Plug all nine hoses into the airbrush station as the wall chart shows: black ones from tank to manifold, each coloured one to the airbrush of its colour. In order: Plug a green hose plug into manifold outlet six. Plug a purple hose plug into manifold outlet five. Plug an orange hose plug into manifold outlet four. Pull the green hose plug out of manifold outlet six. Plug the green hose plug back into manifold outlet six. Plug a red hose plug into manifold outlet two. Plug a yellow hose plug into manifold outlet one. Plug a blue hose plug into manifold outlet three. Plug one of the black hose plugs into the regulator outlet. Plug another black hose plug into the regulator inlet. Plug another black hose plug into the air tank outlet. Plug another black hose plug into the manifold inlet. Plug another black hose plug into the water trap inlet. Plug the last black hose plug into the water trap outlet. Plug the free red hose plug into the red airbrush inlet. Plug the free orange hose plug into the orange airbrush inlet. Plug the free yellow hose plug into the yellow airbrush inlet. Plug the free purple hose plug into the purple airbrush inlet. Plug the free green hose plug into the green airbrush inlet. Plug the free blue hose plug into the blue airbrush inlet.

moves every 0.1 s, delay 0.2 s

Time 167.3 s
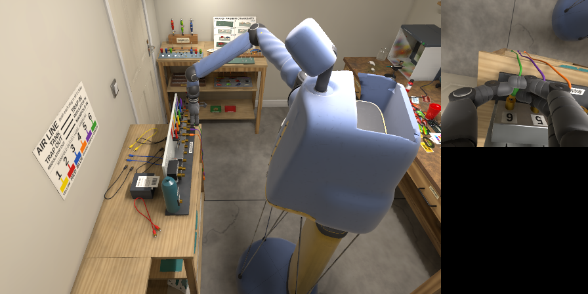C543 R456787613496600492517493402000t500487659i515498655m485513662e552651644

hold
hold
R495497500
hold
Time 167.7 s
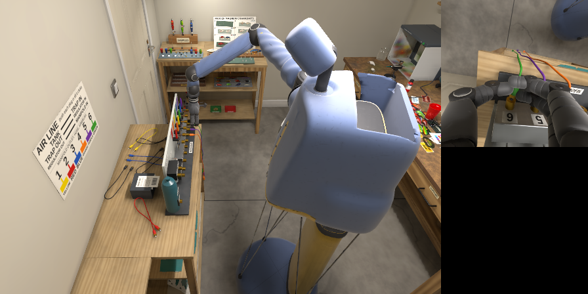C543 R456787613495600492518493402000t500487659i515499655m485513662e552651644

hold
hold
hold
hold
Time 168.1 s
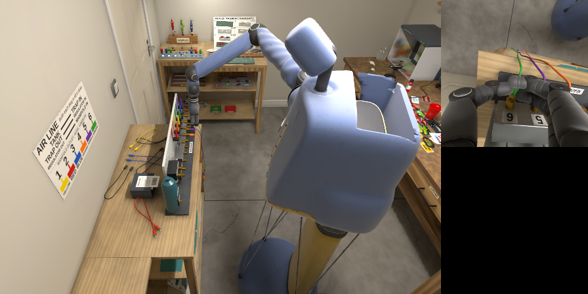C543 R456787613495600492518493402000t500487659i515499655m485513662e552651644

hold
hold
R496497500
hold
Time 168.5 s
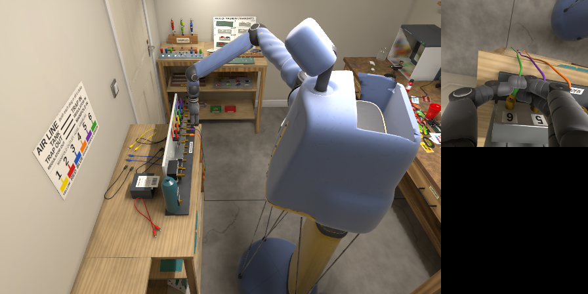C543 R456787613495600492518493402000t500487659i515499655m485513662e552651644

R498497500
R500497500
R503498500
R505498500
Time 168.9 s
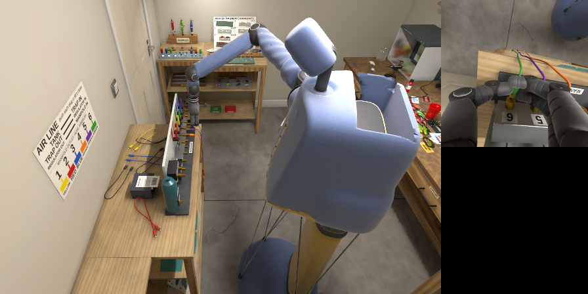C543 R456787613495600492518493402000t500487659i515498655m485513662e553651644

R508498500
R509498500
R508498500t500518487i500494496
R505498498
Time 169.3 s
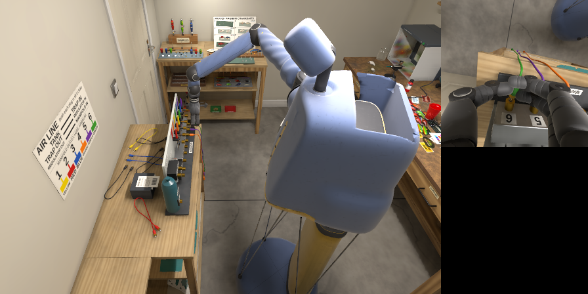C543 R457787613495600492518493402000t500487659i515498655m485512662e555651645

R502498498
hold
hold
hold
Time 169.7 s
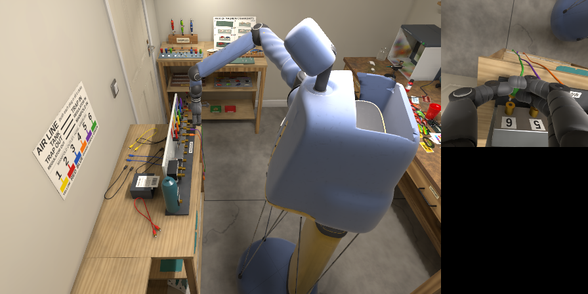C543 R459787613495600492517493402000t500487659i515498655m485512662e557652646

hold
hold
hold
hold
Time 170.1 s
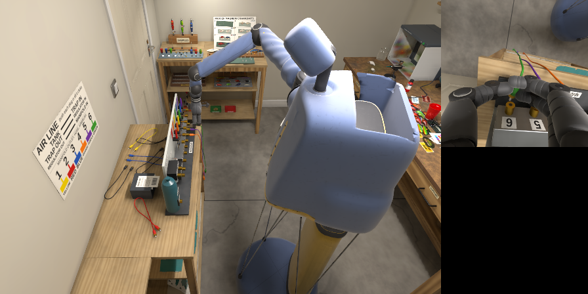C543 R459787614495600492517493402000t500487659i515498655m485512662e557652646

hold
hold
hold
hold
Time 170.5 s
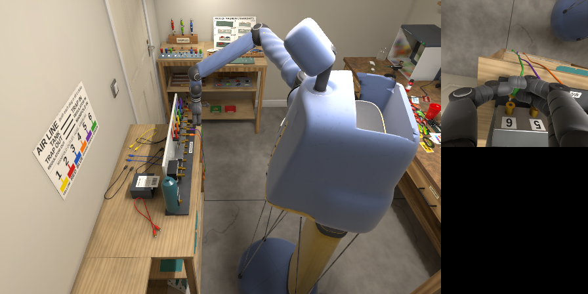C543 R459787613495600492517493402000t500487659i515498655m485512662e557652645

hold
hold
hold
hold
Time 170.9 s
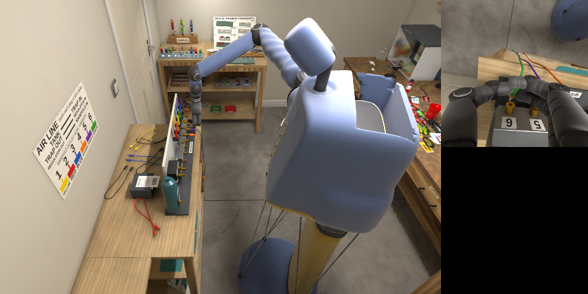C543 R459787613495600492517493402000t500487659i515498655m485512662e557652645

hold
hold
R516480498e517491504
R531460497501500500500e537485508
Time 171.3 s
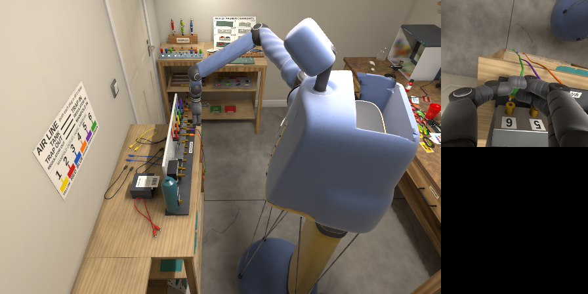C543 R459787613495600492517493402000t500487659i515498655m485512662e557652645

R532437497502501501500e545480508
R525423497502501500500e538480505
R521410496502501500500e534477502
R523406496502501499500e534477501
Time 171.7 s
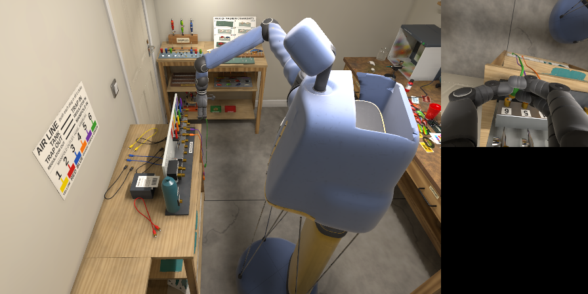C543 R469768613493600494517495402000t500487659i515498655m485512662e569646648

R521413495502501499500e529479500
R513435493
R505455491500501498500
R501464490500501498500e495480496
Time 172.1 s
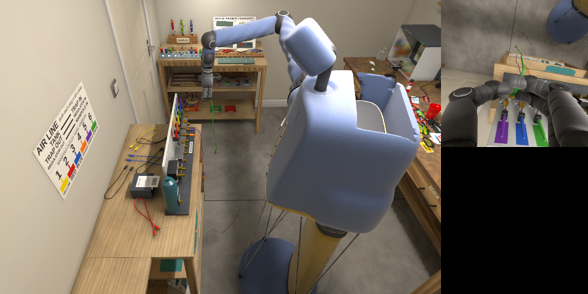C543 R478732612491600497515498401000t500487659i515498655m485512662e585637650

R500465489e498472495
R502463489501500499500e500469494
R503463489501501499500e501471494
R502463490e502470493
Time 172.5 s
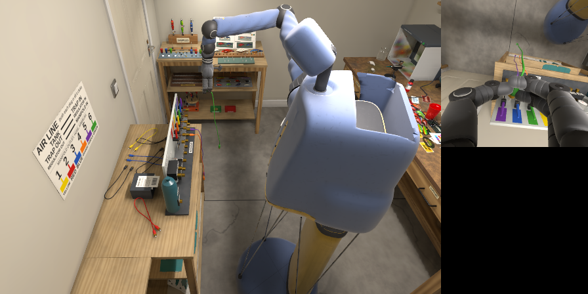C543 R479718609492600497514498401000t500487659i515498655m485512662e586628648

R502464489500501500500e502471492
R500452470500501500500e496460487
R498434444501502500500e486446480
R497428418501503499500e475438473
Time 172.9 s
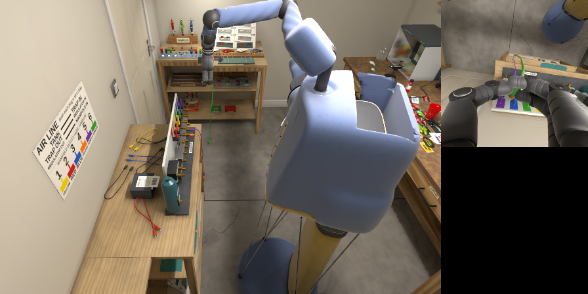C543 R480703605492600498513499401000t500487659i515498655m485512662e587615645

R497439400500503499500e466441469
R496453392499502499500e459446466
R497472396499502499500e455456466
R497488401498502499500e452465466
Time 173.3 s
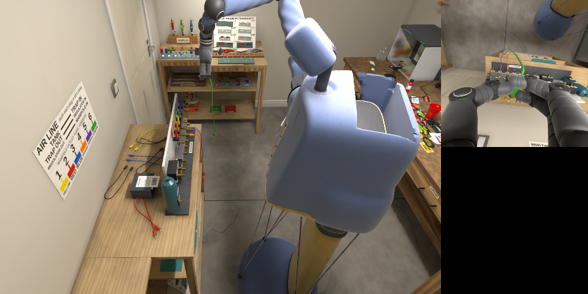C543 R480679576492600500509501400000t500487659i515498655m485512662e577590634

R498496403498502500500e449470463
R498496405e448473460
R498498408e448477458
R498499410497501500500e449481455
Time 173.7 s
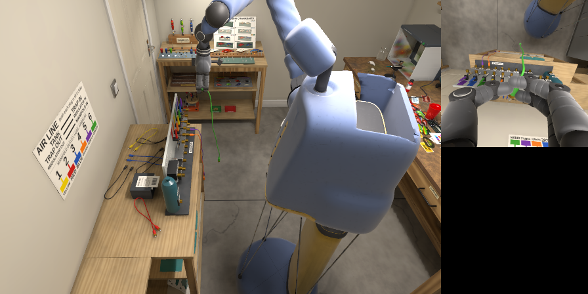C543 R480671529492600502505502400000t500487659i515498655m485512662e556570615

R497499411e449484451
R491499414e449487447
R483499417498500502500i500494496m500481490e451490443
R478499418498501503500e453493441
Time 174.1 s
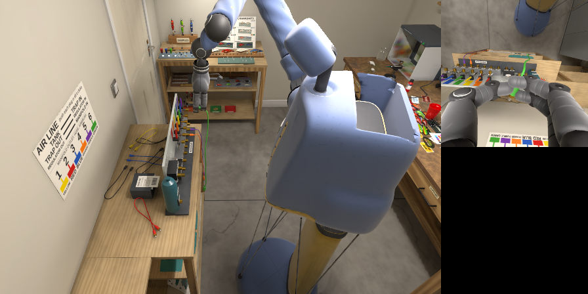C543 R480671493492600502504502400000t500487659i515498655m485512662e534559591

R473498418498500503500e456495438
R461498421498500504500e458498435
R449499423498500506500e461503434
R438499427498500507500e464507433
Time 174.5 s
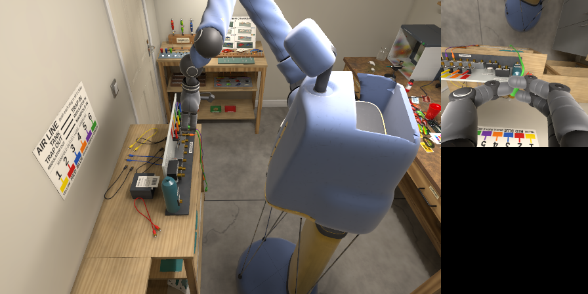C543 R472671464489599501503502400000t500487659i515498656m485512662e516553562

R422499433498499508500e466511432
R407500437498499509500e466516430
R396507449499500510500e465524435
R391514462499500510500e465532441
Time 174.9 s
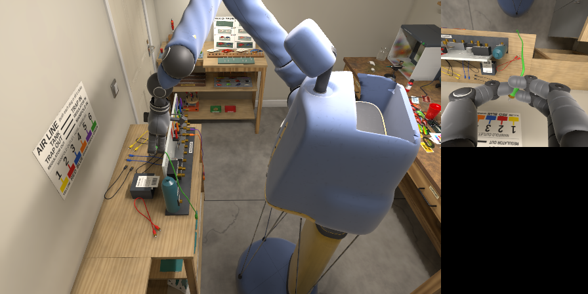C543 R442670430481598500503501400000t500487659i515498656m485512662e502554531

R398513474499500510500e469534451
R413509482499499509500e475532460
R440512489e479529473
R463523493e480529483
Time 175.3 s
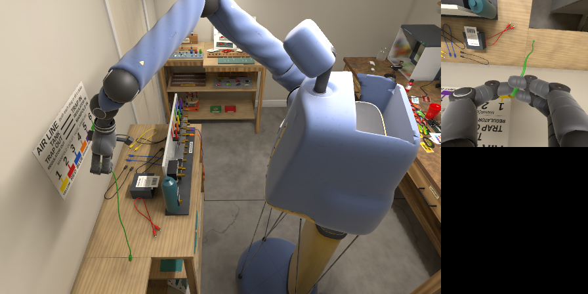C543 R399675414472596500503501400000t500487659i515498656m485512662e489565503

R489543496499500500500e479531494
R509559498499499496500e478533503
R526564496500489494500e480529511
R535559492500475493500e485522515
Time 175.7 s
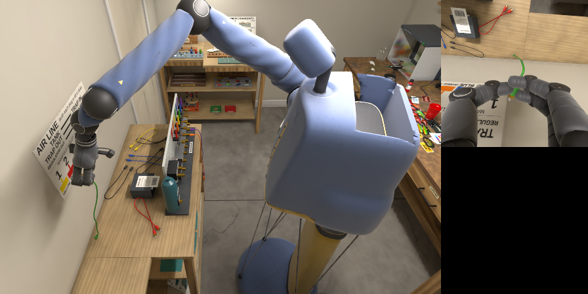C543 R387688411472596500503501400000t500487659i515498656m485512662e482576493

R542551489501460493500e490514513
R545544486502449493500e495508506
R548542485503443494500e498504496
R549541486503443494500e500503485
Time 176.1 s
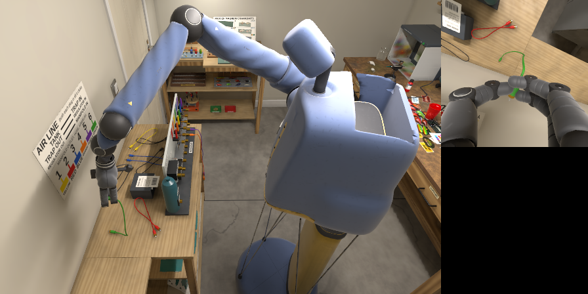C543 R401713408483598493545501410000t500487659i515498656m485512662e476585497

R547540489503446496500e498506484
R543538493503450497500e494513490
R539536497502454498500e488521499
R537536499501455499500t500519486m500481491e489520499
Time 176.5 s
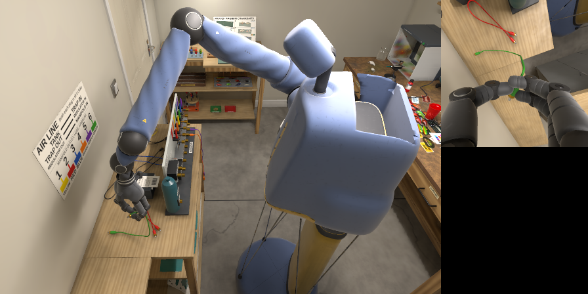C543 R422731403497600491595500470000t500487659i515498656m485512662e476585492

R536536501500455500500e489521501
R534536502500456500500e490520498
R531535504499457500500e489523499
R529536506499457500500e488527501
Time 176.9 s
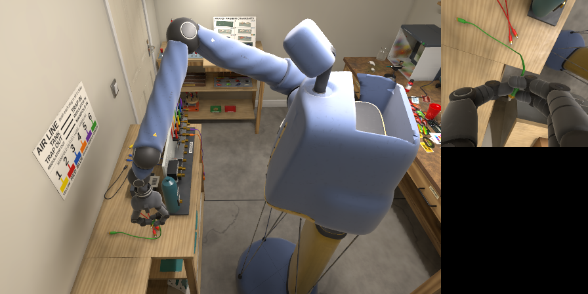C543 R437747404503600492594500535000t500487659i515499656m485512662e473592491

R526538508500457500500e486533504
R523539510500457500500e487533500
R521541511500456500500e487535499
R522546511500455500500e486541500
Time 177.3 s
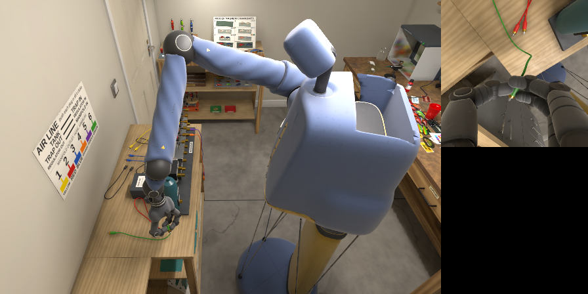C543 R448763407507600495555500584000t500487659i515499656m485512662e468603491

R522548510500461500500e484552506
R519546505500477500500e486552506
R515539501e491540500
R509523500e496521497
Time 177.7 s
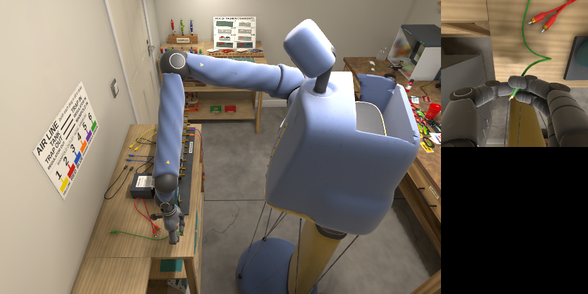C543 R455780411509600500504500600000t500487659i515499656m485512662e462620491

R504506499e498508501
Re499502503
hold
hold
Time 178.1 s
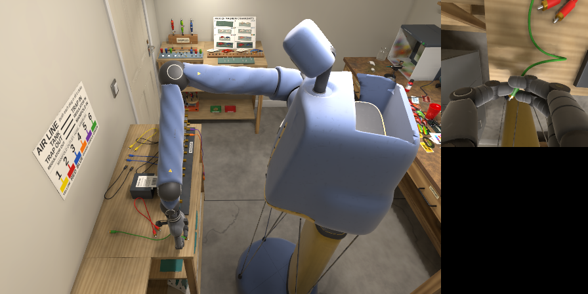C543 R459791412509600500497500600000t500487659i515499656m485512662e460631491

hold
R500499501
hold
hold
R501500500
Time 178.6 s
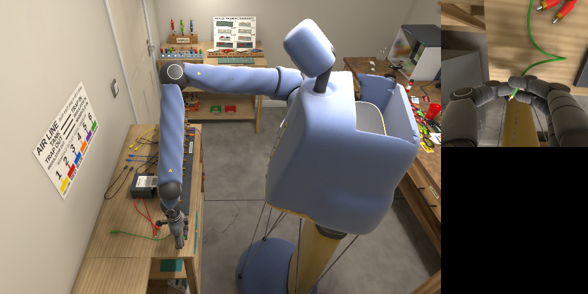C543 R459791412509600500497500600000t500487659i515499656m485512662e460631491

R501506500e497515506
R501513500e494530513
R501518500e494536514
R501519500e495538513
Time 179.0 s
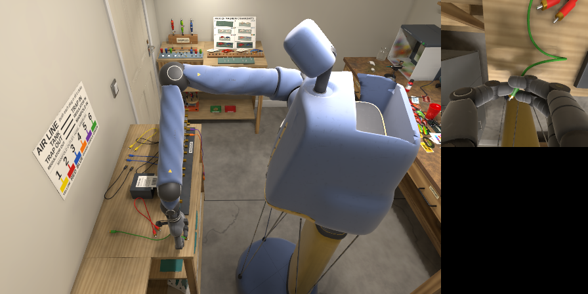C543 R459793412509600500497500600000t500487659i515499656m485512662e459633492

R501517500e497534510
R501511499e498525508
R502506499
hold
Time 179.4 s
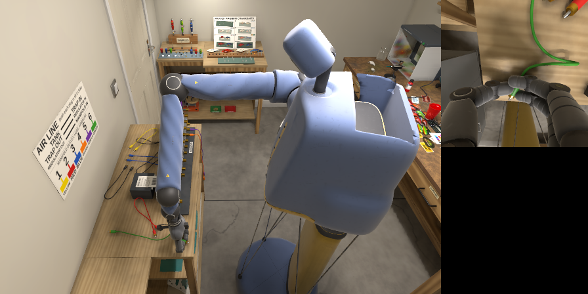C543 R459801412509600500497500600000t500487659i515499656m485512662e457647497

hold
hold
Rt500515489i500495497m500486494
Rt500505497i500498499m500495498
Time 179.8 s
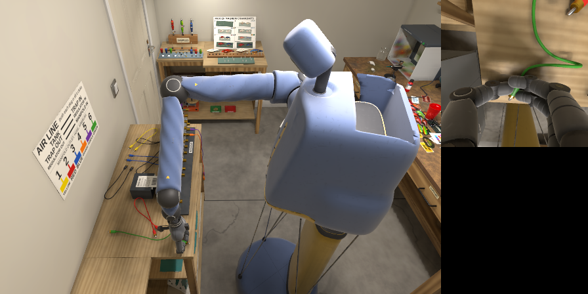C543 R459802412509600500497500600000t500487659i515499656m485512662e457651498

Rt500499500i500501500m500501500
Rt500498500i500502500m500502500
Rt500497499i500504500m500503500
Rt500496499i500505500m500504500
Rt500489501i500517502m500511499
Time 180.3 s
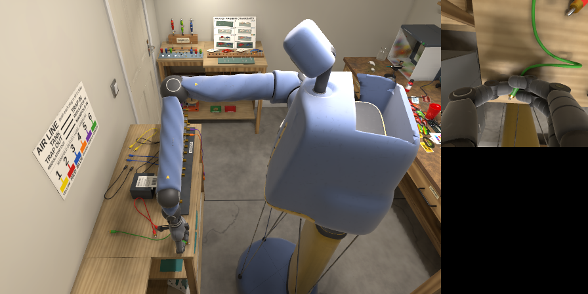C543 R459802412509600500497500600000t500486660i515499656m485513662e457650498

Rt500492500i500521504m500508499
Ri500522504m500505499
Rt500499499i500519503m500501499
Ri500514502m500500499
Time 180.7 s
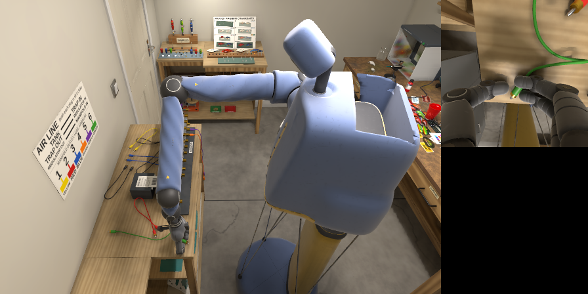C543 R459802412509600500497500600017t500477660i515512657m485521661e457650498

Rm500500499
Ri500504501
Ri500500502
Ri500498501
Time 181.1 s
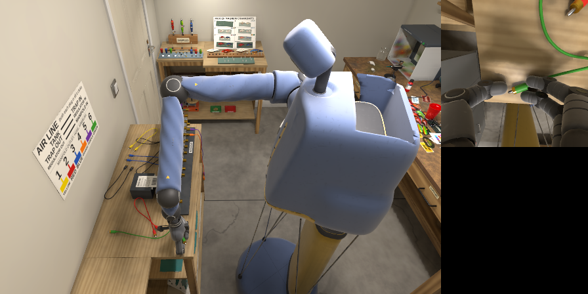C543 R459802412509600500497500600028t500476659i515530660m485522660e457650498

Ri500496501
Ri500495500
Ri500494500m500499500
Ri500494500
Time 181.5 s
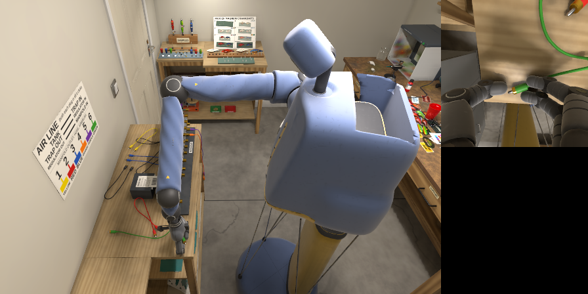C543 R459802412509600500497500600027t500476659i515529661m485522660e457650498

Ri500495499
R502500499i500496499
hold
hold
